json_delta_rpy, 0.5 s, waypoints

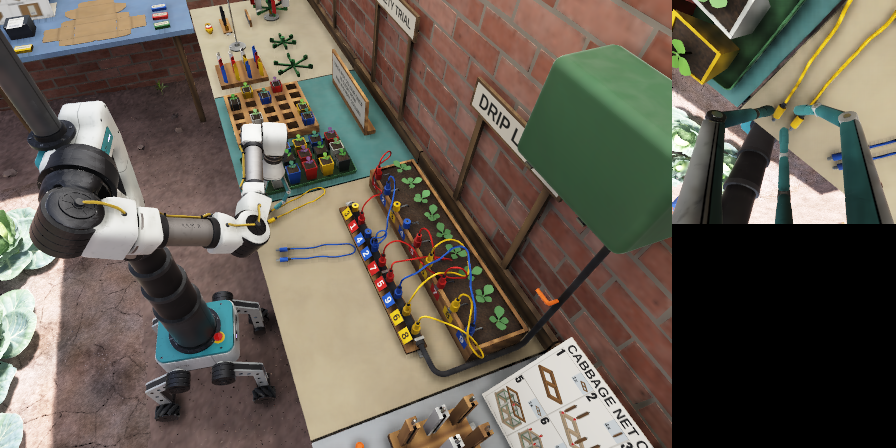R 361 221 44, -20 -10 -97, 44 -90 0, 35, tips 0 -24 200, 21 12 199, -21 12 199. Base. Camera 436 -760 1156, 10 61 -79, 98 -18 -1

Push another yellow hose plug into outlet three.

{"arm": {"position": {"x": -5.5, "y": -2.5, "z": -30.2}, "rotation": {"roll": 0.2, "pitch": 0.6, "yaw": -1.1}, "index": {"index_x": -0.1, "index_y": 0.0, "index_z": 0.0}, "middle": {"middle_x": -0.6, "middle_y": 0.2, "middle_z": 0.0}}, "base": {"forward": 0.1, "left": 0.0, "turn_left": 0.0}}
